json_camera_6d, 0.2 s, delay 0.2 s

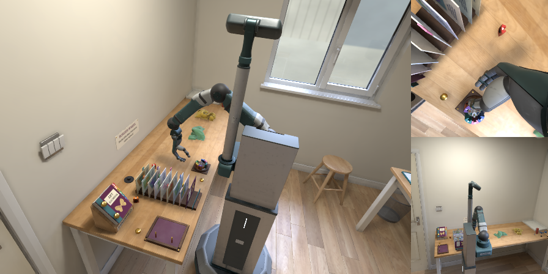R -125 131 1372, 70 70 16, -66 53 53, 35, tips 15 22 124, 21 71 126, 4 72 126. Base. Camera 967, 9 -84 -53
{"arm": {"position": [-0.125, 0.131, 1.372], "rotation": [-0.289, 0.477, -0.830, -0.657, 0.532, 0.535], "gripper": 0.035, "thumb": [0.015, 0.022, 0.124], "index": [0.021, 0.071, 0.126], "middle": [0.004, 0.072, 0.126]}, "base": [0.000, 0.000, 0.000]}

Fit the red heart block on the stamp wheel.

{"arm": {"position": [-0.154, 0.128, 1.382], "rotation": [0.252, 0.434, -0.865, -0.693, 0.705, 0.152], "gripper": 0.035, "thumb": [0.015, 0.022, 0.124], "index": [0.021, 0.071, 0.126], "middle": [0.004, 0.072, 0.126]}, "base": [0.000, 0.000, 0.000]}
